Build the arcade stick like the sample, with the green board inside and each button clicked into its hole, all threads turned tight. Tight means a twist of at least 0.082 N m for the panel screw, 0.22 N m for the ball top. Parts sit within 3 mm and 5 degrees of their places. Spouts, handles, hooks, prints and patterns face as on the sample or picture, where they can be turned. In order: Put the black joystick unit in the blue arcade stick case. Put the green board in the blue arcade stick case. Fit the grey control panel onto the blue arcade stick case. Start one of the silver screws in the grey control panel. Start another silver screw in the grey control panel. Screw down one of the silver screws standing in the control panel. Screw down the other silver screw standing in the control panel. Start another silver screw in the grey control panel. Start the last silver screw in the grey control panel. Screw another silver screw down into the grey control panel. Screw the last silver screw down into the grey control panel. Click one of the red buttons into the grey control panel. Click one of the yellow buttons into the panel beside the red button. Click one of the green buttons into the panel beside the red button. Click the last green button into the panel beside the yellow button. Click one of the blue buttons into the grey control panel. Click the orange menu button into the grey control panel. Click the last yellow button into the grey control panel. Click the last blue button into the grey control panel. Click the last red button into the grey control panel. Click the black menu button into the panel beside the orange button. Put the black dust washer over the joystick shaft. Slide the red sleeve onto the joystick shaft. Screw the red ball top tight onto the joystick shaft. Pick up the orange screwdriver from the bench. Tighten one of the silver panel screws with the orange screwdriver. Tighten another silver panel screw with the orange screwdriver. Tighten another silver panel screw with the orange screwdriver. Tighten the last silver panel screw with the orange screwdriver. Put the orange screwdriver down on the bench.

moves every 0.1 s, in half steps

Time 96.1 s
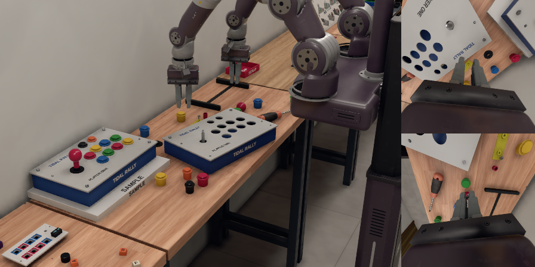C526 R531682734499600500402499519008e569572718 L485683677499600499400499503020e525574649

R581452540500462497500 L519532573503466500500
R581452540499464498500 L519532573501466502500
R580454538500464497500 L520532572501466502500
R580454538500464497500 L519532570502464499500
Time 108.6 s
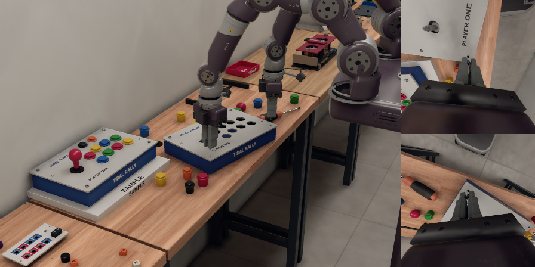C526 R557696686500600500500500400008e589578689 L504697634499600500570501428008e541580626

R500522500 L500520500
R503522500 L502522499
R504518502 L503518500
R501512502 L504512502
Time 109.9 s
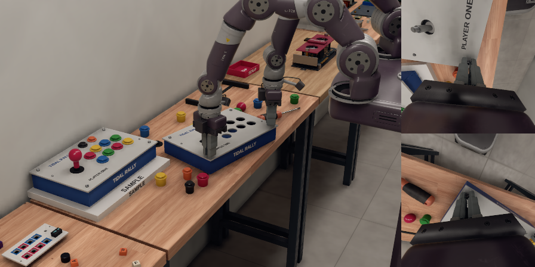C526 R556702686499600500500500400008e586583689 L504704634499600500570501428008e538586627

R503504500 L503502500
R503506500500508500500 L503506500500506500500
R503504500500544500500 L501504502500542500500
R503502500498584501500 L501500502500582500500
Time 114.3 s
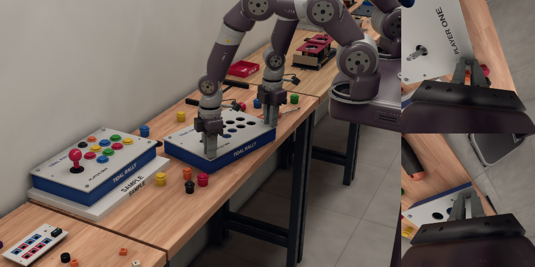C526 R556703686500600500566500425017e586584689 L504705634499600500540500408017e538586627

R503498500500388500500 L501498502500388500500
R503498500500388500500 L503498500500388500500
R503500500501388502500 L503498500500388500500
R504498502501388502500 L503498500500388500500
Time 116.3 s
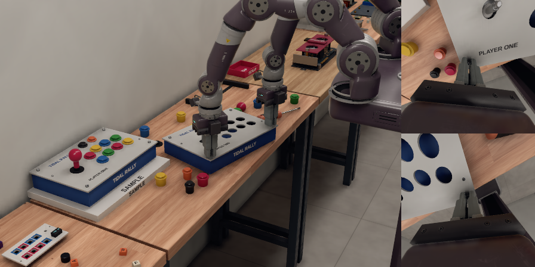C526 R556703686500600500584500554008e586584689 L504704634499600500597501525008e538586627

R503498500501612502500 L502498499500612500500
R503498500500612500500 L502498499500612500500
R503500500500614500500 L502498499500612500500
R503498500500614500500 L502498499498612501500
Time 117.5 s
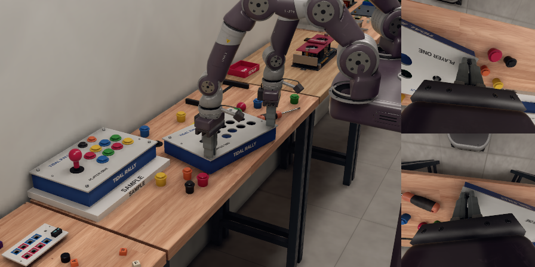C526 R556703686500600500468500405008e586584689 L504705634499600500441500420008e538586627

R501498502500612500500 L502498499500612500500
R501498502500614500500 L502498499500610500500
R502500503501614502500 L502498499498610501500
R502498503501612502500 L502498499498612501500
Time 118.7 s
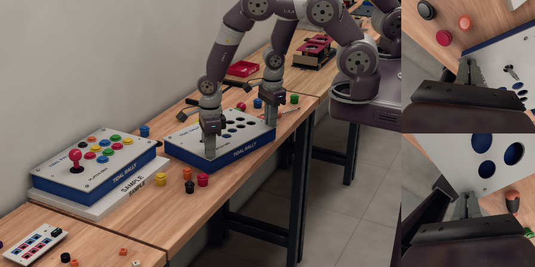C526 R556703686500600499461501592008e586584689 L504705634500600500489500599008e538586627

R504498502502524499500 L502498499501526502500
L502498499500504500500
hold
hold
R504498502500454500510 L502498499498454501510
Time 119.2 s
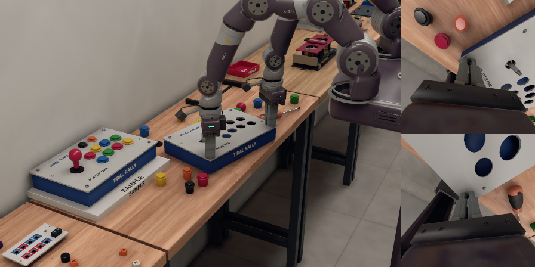C526 R556703686500600500466500594008e586584689 L504705634500600500494500600008e538586627

R504498502500408500509 L502498499498408501500
R504498502500388500500 L503498500500388500500
R503500500500386500500 L501498502500388500500
R503500500500386500500 L501498502500388500500
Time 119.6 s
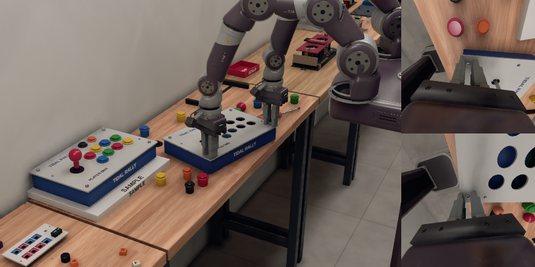C526 R556703686500600500412500547017e586584689 L504705634499600500429499570018e538586626

R503498500500388500500 L503498500500388500500
R503498500500388500500 L503498500500388500500
R503498500500388500500 L503498500500388500500
R503498500500388500500 L503498500500388500500
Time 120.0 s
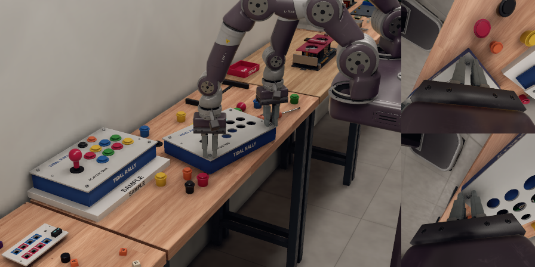C526 R556703686500600501406500467017e586584689 L504705634499600500400499496018e538586626

R501498502500388500500 L503498500500388500500
R501498502499388498500 L503496500500388500500
R503500500499388498500 L503496500500388500500
R503498500498388501500 L503498500500388500500
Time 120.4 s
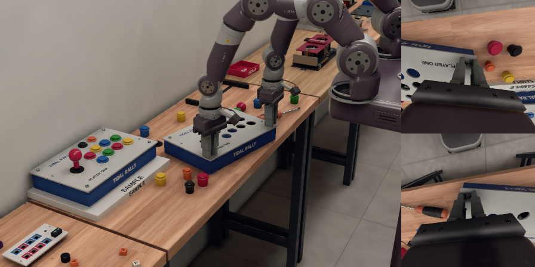C526 R556703686500600500460501408017e586584689 L504705634499600500435499424018e538586627

R503498500498388501500 L503498500500388500500
R503498500500388500500 L503498500500388500500
R503498500500388500500 L503498500500390500500
R501498502500388500500 L503498500500390500500
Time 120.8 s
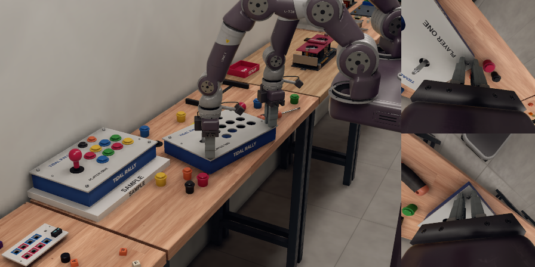C526 R556703686500600500540500408017e586584689 L504705634499600500510500401018e538586627

R501498502500388500500 L503498500500388500500
R503500500500388500500 L501498502500388500500
R503498500500388500500 L503498500500388500500
R503498500500388500500 L503498500501388502500
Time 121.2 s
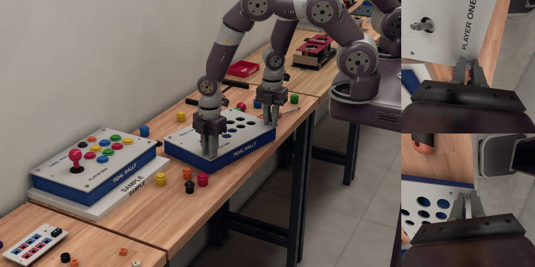C526 R556703686500600500594500466017e586584689 L504705634500600500580500440018e538586627

R503498500498388501500 L503496500501388502500
R503498500498388501500 L504496502500388500500
R503498500501388502500 L504498502500388500500
R503498500501386502500 L503498500500390500500
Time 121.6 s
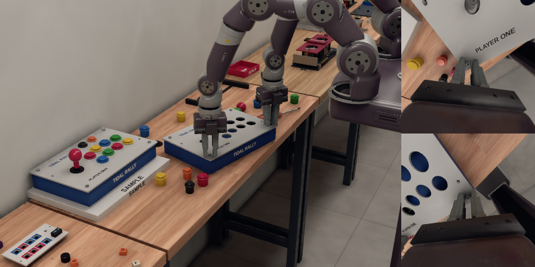C526 R556703686500600500589500546017e586584689 L504705634499600500598501517018e538586627

R503500500500388500500 L503498500500390500500
R503500500500388500500 L503498500500388500500
R503498500500396500500 L501498502498396501500
R503498500500434500500 L503498500498434501500
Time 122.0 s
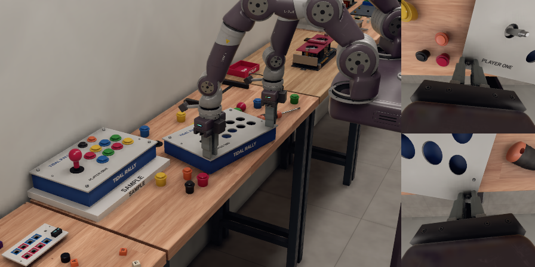C526 R556703686500600500528500596017e586584689 L504705634499600500557500582018e538586627

R503498500500474500500 L503498500500474500500
hold
hold
R501498502498546501483 L503498500500546500482
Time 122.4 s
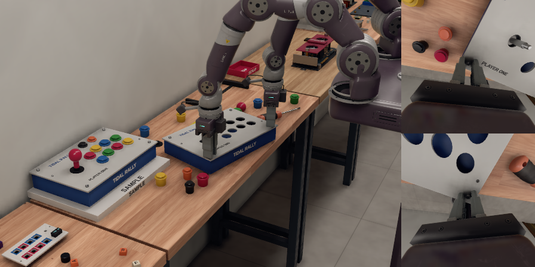C526 R556703686500600500517500599017e586584689 L504705634500600500547500588018e538586627

R501498502498592501500 L503496500500592500500
R501498502500612500500 L501496502500612500500
R501498502500614500500 L501496502500612500500
R501498502501614502500 L501496502501612502500
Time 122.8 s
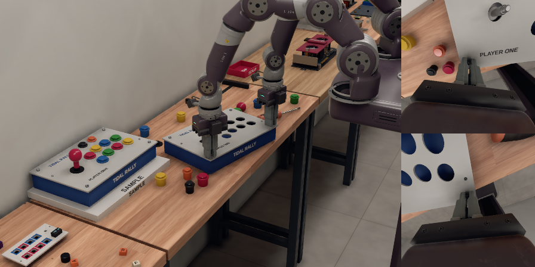C526 R556703686500600500579500562008e586584689 L504705634500600500594500535009e538586627

R501498502501612502500 L501496502501612502500
R501498502500612500500 L503496500500612500500
R503498500500612500500 L503496500500612500500
R503498500500612500500 L503496500500610500500
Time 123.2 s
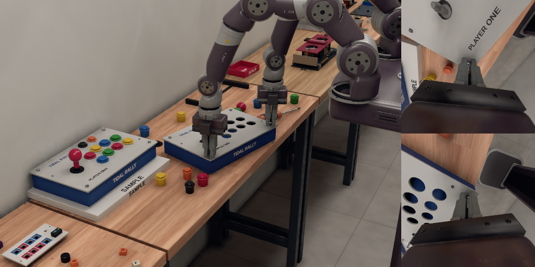C526 R556703686500600500599500485008e586584689 L504705634500600500589500455009e538586627

R503498500500612500500 L503496500500610500500
R504498502500612500500 L503496500500612500500
R504498502500614500500 L503496500500612500500
R504498502500614500500 L503496500500612500500
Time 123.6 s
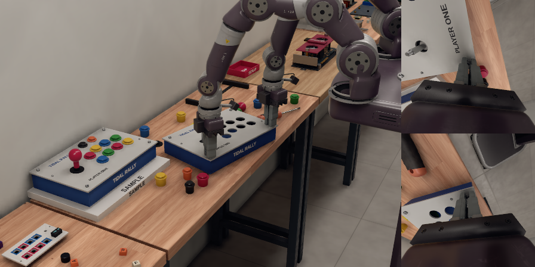C526 R556703686500600500556500417008e586584689 L504705634500600500528500404009e538586627

R504498502500612500500 L503496500500612500500
R502498503500612500500 L503496500500612500500
R501498502500612500500 L503496500500612500500
R501498502500612500500 L503496500500612500500
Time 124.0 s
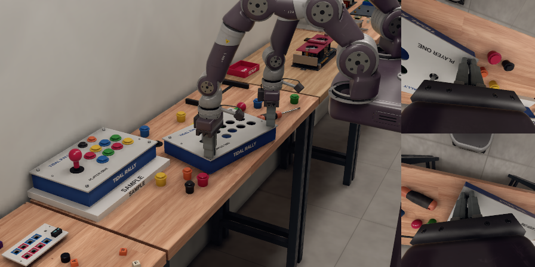C526 R556703686500600500477500403008e586584689 L504705634500600500449500414009e538586627

R501498502501612502500 L503496500500610500500
R501498502501614502500 L503496500501610502500
R503498500501614502500 L503496500501612502500
R503498500500612500500 L503496500498612501500
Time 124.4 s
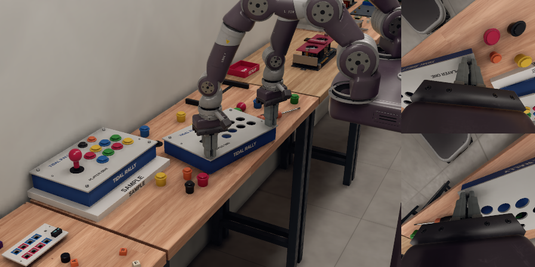C526 R556703686500600500413500451008e586584689 L504705634499600501403500478009e538586627

R503498500500612500500 L503496500498612501500
R503498500500612500500 L503496500500612500500
R503498500501612502500 L503496500500612500500
R503498500501612502500 L502496499500612500500
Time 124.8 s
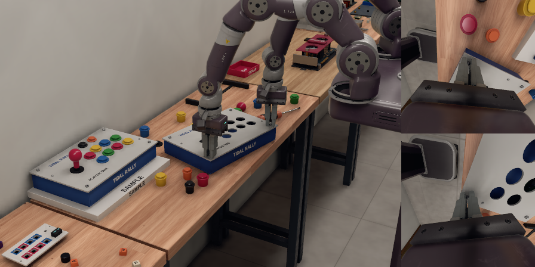C526 R556703686501600500405500530008e586584689 L504705634500600500417500556009e538586627

R503498500500612500500 L502496499500612500500
R503498500500612500500 L502496499500612500500
R501498502500606500500 L501496502501604502500
R501498502501566502500 L501496502501566502500
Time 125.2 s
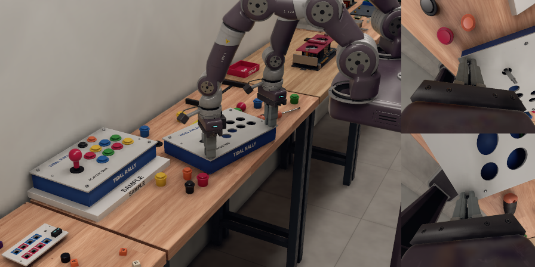C526 R556703686500600500456501590008e586584689 L504705634500600500483500598009e538586627

R501498502501524502500
R501498502500504500500
hold
hold
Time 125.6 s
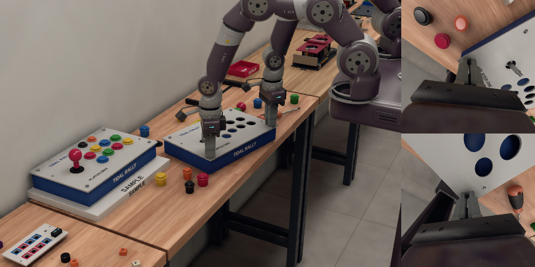C526 R556703686501600500466500594008e586584689 L504705634500600500493500600009e538586627

R503498500500454500510 L502496499498456501510
R503498500500408500509 L502496499498410501509
R503498500500388500500 L503498500500390500500
R503498500498388501500 L503500500500388500500
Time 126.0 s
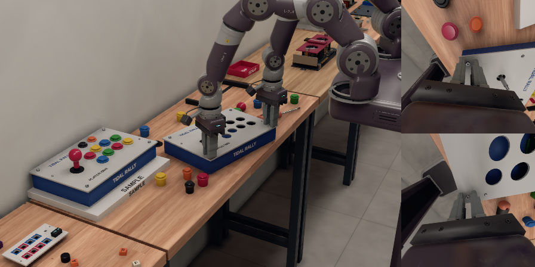C526 R556703686501600500423500564017e586584689 L504705634499600500445500583018e538586627

R503498500498388501500 L503498500500388500500
R504498502500388500500 L504496502500388500500
R504498502500388500500 L504498502500388500500
R503500500500388500500 L503498500500388500500
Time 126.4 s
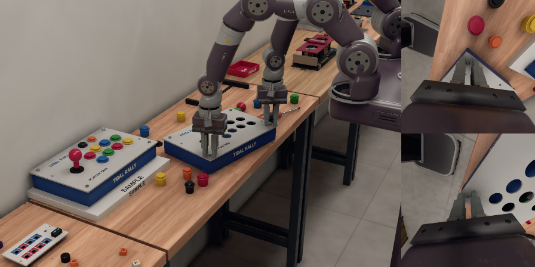C526 R556703686500600500401500488017e586584689 L504705634499600500401499516018e538586627

R503500500500388500500 L503498500500388500500
R503498500500386500500 L503498500500388500500
R503498500500386500500 L503498500500388500500
R503498500500388500500 L503498500500388500500
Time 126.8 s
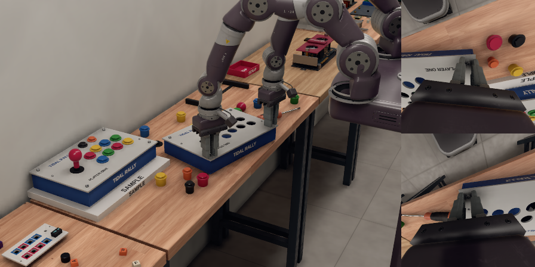C526 R556703686500600501442500419017e586584689 L504705634499600500421499439018e538586627

R503498500500388500500 L503498500500390500500
R501498502500388500500 L503498500500390500500
R501498502500388500500 L503496500500388500500
R503498500500388500500 L503496500500388500500
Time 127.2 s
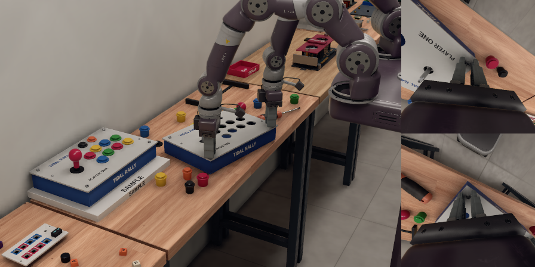C526 R556703686500600500520500402017e586584689 L504705634499600500490500400018e538586627

R503498500500388500500 L503498500500388500500
R503498500500388500500 L503498500500388500500
R503498500500388500500 L503498500500388500500
R503498500500388500500 L503498500500388500500
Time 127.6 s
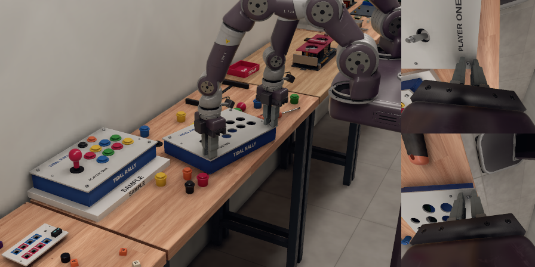C526 R556703686500600500585500448017e586584689 L504705634500600500566500425018e538586627

R501498502500388500500 L503498500500390500500
R501500502500388500500 L503498500500390500500
R503500500500388500500 L503498500498388501500
R503498500500388500500 L503498500498388501500
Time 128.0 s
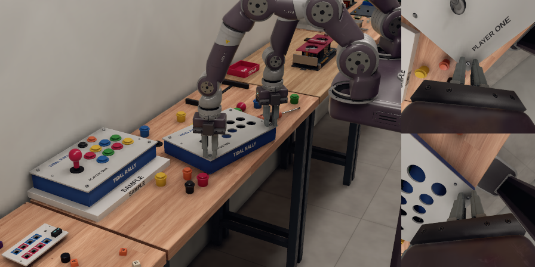C526 R556703686500600500596500527017e586584689 L504705634500600500600500496018e538586627

R503498500500388500500 L503496500501388502500
R503498500500388500500 L503496500501388502500
R503498500498388501500 L503498500500388500500
R503498500498394501500 L501498502500396500500
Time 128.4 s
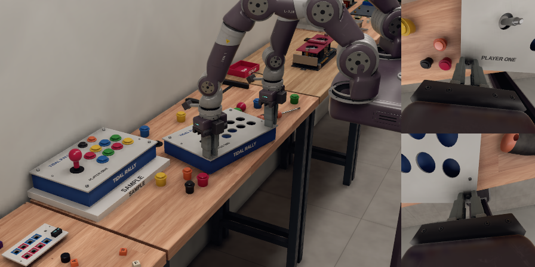C526 R556703686500600500546500589017e586584689 L504705634499600500571500571018e538586627

R503498500500432500500 L501498502500434500500
hold
hold
hold
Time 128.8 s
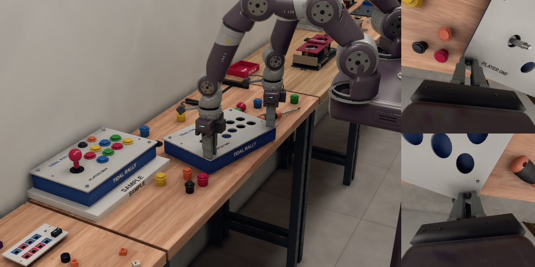C526 R556703686500600500517500599017e586584689 L504705634499600500547500588018e538586627

R501498502500546500483 L503498500498546501483
R501498502500592500500 L503498500498590501500
R501498502501612502500 L504498502500610500500
R501498502501612502500 L503498500500612500500
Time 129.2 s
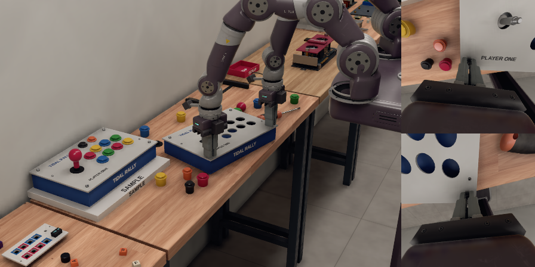C526 R556703686500600500564500576008e586584689 L504705634499600500585501553008e538586627

R501498502501612502500 L503498500500612500500
R501498502501612502500 L503498500500612500500
R501498502501612502500 L503498500500612500500
R501498502500612500500 L503498500500612500500
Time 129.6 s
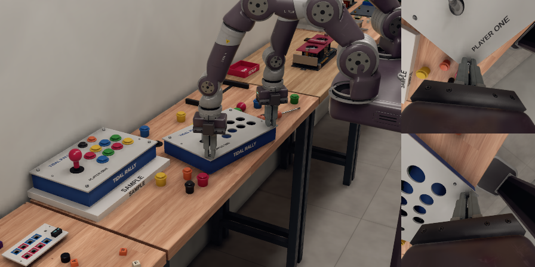C526 R556703686500600501600500505008e586584689 L504705634499600500597501474008e538586627

R501498502500612500500 L503498500500612500500
R501498502501614502500 L503498500500612500500
R501498502501614502500 L503498500500610500500
R501498502501612502500 L503498500500610500500
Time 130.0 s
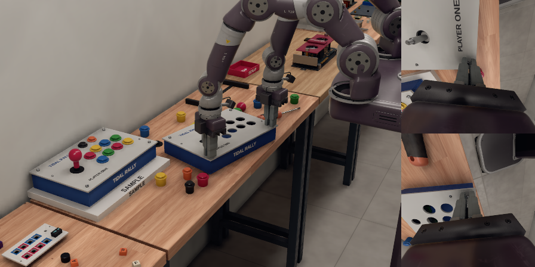C526 R556703686500600501571500430008e586584689 L504705634499600500547501412008e538586627

R501498502501612502500 L503498500500612500500
R501498502501612502500 L503498500500612500500
R501498502501612502500 L503498500500612500500
R501498502501612502500 L503498500498612501500
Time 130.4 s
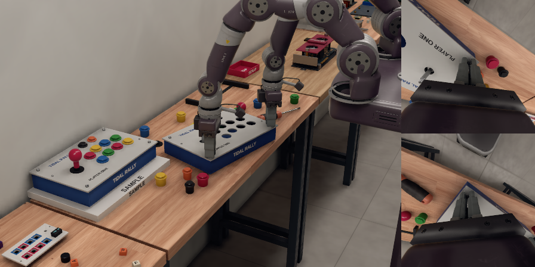C526 R556703686501600501497501400008e586584689 L504705634500600500468500405008e538586627

R501498502501612502500 L503498500498612501500
R501498502501612502500 L503498500500612500500
R501498502501612502500 L503498500500612500500
R501498502501612502500 L503498500500612500500
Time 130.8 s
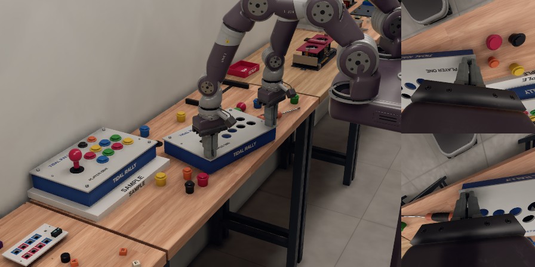C526 R556703686501600501425501434008e586585689 L504705634500600500409500459008e538586627

R501498502500612503500 L503498500500612500500
R501498502500612503500 L503498500500610500500
R501498502501614502500 L503498500500610500500
R503500500500614500500 L503498500500612500500
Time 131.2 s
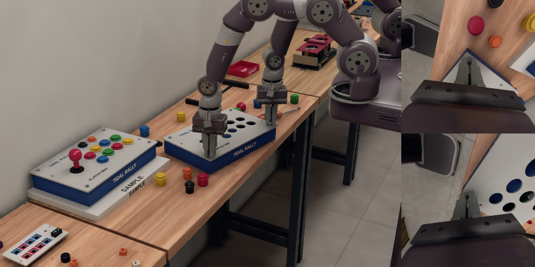C526 R556703686501600500401500510008e586585689 L504705634500600500407500538008e538587627

R503500500500612500500 L503498500500612500500
R503500500501612502500 L503498500500612500500
R503500500501612502500 L503498500501612502500
R503500500500604500500 L503498500501604502500
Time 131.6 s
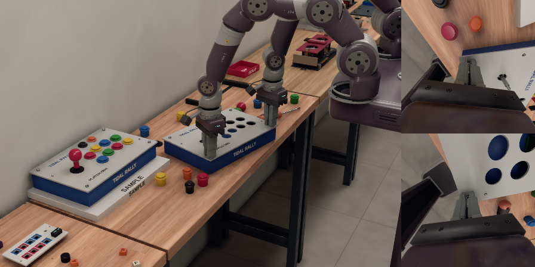C526 R556703686500600500440500580008e586584689 L504705634499600500465500594008e538586627

R503500500500568500500 L503498500500566500500
hold
L503498500500504500500
hold
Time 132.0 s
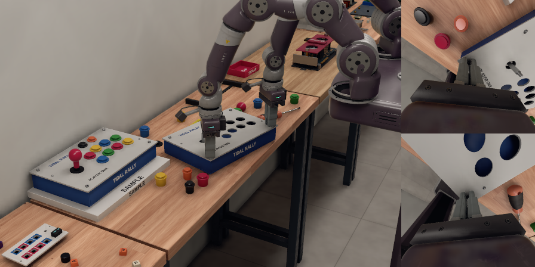C526 R556703686500600500466500594008e586584689 L504705634499600500493500600008e538586627

hold
R503500500500456500510 L503498500500458500510
R503500500500412500500 L503498500500414500500
R501500502500392500500 L503498500500396500500
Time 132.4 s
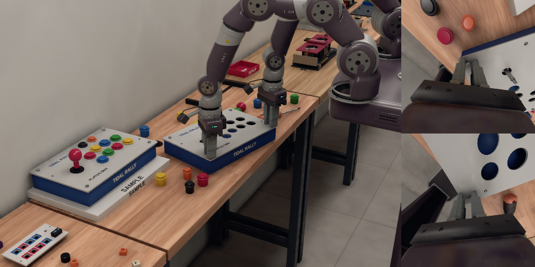C526 R556704686500600500439500579018e586585689 L504705634500600500464500593018e538587627

R501498502500392500500 L503498500500396500500
R503498500500392500500 L503498500500396500500
R503498500499392498500 L503498500500394500500
R503498500499392498500 L503496500500394500500
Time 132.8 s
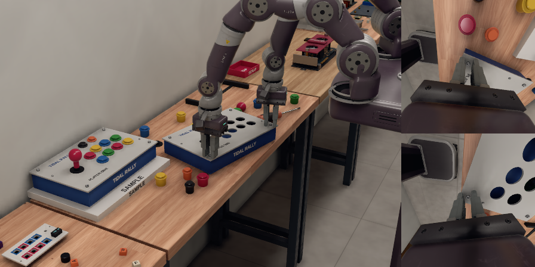C526 R556703686501600501401501512018e586585689 L504705634499600501410499543018e538586626

R504498502498392501500 L503498500500396500500
R504498502498392501500 L501498502499396498500
R503498500500392500500 L504498502499396498500
R503498500500392500500 L503498500500396500500
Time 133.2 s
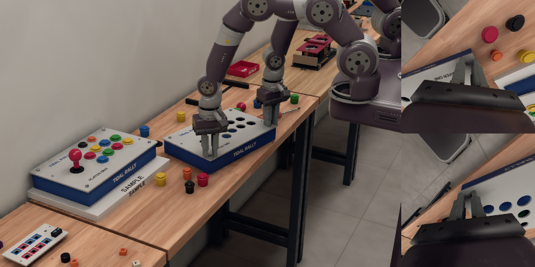C526 R556703686500600500422500438018e586584689 L504705634500600500405500468018e538586627

R503500500500392500500 L503498500498396501500
R503500500500392500500 L503496500500394500500
R503498500500392500500 L503498500500394500500
R503498500500392500500 L503498500500396500500
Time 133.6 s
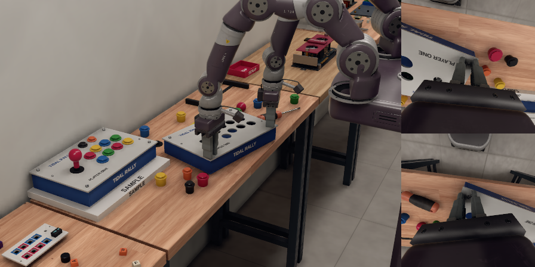C526 R556704686500600500489500401018e586584689 L504705634499600500454500411018e538586627

R501498502500392500500 L501498502500396500500
R503498500500392500500 L501498502500396500500
R503498500500392500500 L503498500500396500500
R503498500500390500500 L503498500500396500500
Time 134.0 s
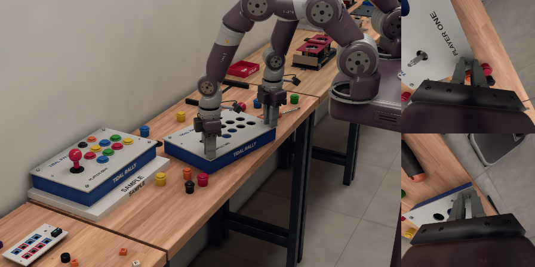C526 R556703686500600500563500422018e586584689 L504705634500600500528500404018e538586627

R503500500500392500500 L503496500500396500500
R503500500500392500500 L503498500500396500500
R503498500500392500500 L503498500500394500500
R503498500500392500500 L503498500498394501500
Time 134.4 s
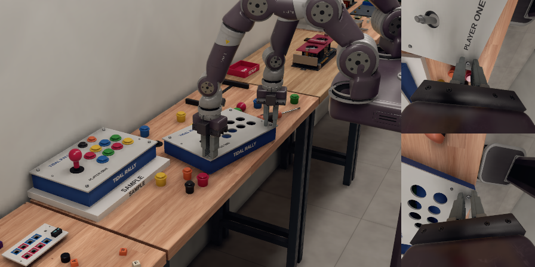C526 R556704686500600500600500491018e586584689 L504705634500600500587500451018e538586627

R503498500500392500500 L503498500498402501500
R503498500500392500500 L503498500500438500500
R503498500500392500500
R503498500500392500500
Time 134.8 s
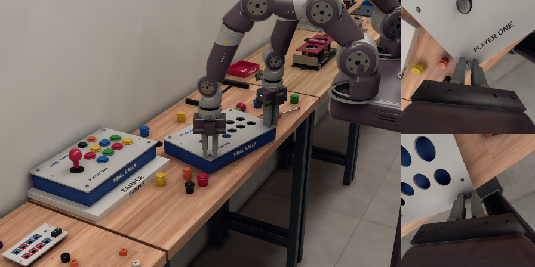C526 R556703686500600500576500564018e586584689 L504705634500600500600500496018e538586627

R503498500498398501500
R503498500498436501500
R502500503500476500500
hold
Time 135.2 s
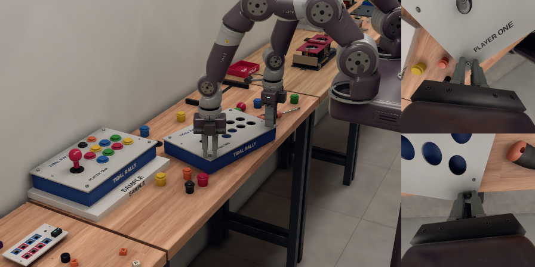C526 R556703686500600500537500593018e586584689 L504705634500600500600500495018e538586627

R503498500
hold
hold
R503498500500544500482 L503498500501542502482
R503498500500588500500 L503498500501584502500
